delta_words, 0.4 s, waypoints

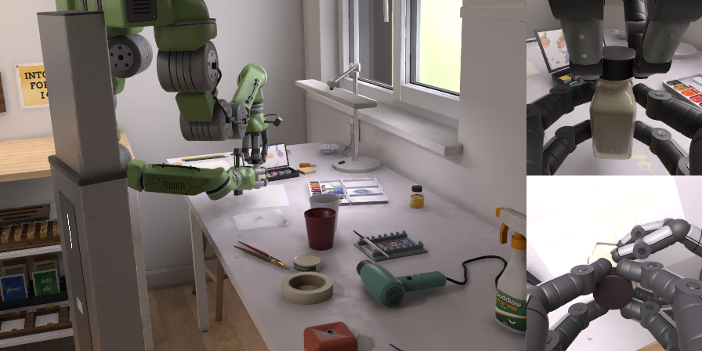R -47 529 2043, 0 100 0, -33 0 -94, 3, tips 20 -9 144, 18 10 144, -18 11 145, -18 -12 145. L -52 574 2032, 41 17 89, 91 0 -42, 27, tips 19 21 146, 18 -22 146, -18 -23 146, -18 22 146. Base. Camera 649, -1 27 96, 100 5 0

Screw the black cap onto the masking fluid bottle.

R left 1 down 2 cw 39 close 3t498518490i500472483m500469482r500531482 L right 1 up 1 tipaway 0 close 14t500468485i500545473m500547470r500454471 B500500500
